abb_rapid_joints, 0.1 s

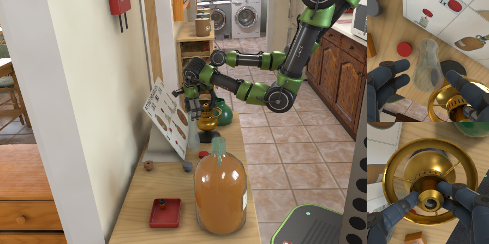R joints -34 31 66 17 -60 153, 590 161 165, 0 0 -100, -53 -85 0, 23, tips 0 -19 145, 12 21 147, -12 22 147. L joints 14 10 100 27 -80 139, 568 291 182, 0 0 -100, 87 -50 0, 49, tips 0 33 145, 12 -32 146, -12 -32 147. Torso joints 687. Base. Camera -274 1306 777, 60 -68 -43, -77 -63 -7
T_ROB_R: MoveAbsJ [-34.4,30.7,66.1,17.1,-60.2,152.8], vmax, fine, tool0;
T_ROB_R: g_MoveTo 23.2;
T_ROB_R: Set_thumb [0.0,-18.8,144.6];
T_ROB_R: Set_index [11.5,21.4,146.6];
T_ROB_R: Set_middle [-11.5,21.7,146.5];
T_ROB_L: MoveAbsJ [13.9,10.0,99.8,27.0,-79.8,138.6], vmax, fine, tool0;
T_ROB_L: g_MoveTo 48.5;
T_ROB_L: Set_thumb [0.0,33.3,145.1];
T_ROB_L: Set_index [11.5,-32.5,146.2];
T_ROB_L: Set_middle [-11.5,-32.2,146.6];
Set_torso [687.3];
Set_base [0.0,0.0,0.0];

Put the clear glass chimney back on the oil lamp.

T_ROB_R: MoveAbsJ [-34.3,30.8,66.1,17.2,-60.0,152.7], vmax, fine, tool0;
T_ROB_R: g_MoveTo 8.1;
T_ROB_R: Set_thumb [0.0,-5.7,139.9];
T_ROB_R: Set_index [11.5,8.0,142.5];
T_ROB_R: Set_middle [-11.5,8.4,142.4];
T_ROB_L: MoveAbsJ [14.0,9.5,98.5,27.2,-78.1,137.6], vmax, fine, tool0;
T_ROB_L: g_MoveTo 48.7;
T_ROB_L: Set_thumb [0.0,33.3,145.0];
T_ROB_L: Set_index [11.5,-32.6,146.2];
T_ROB_L: Set_middle [-11.5,-32.3,146.5];
Set_base [0.1,0.0,0.0];
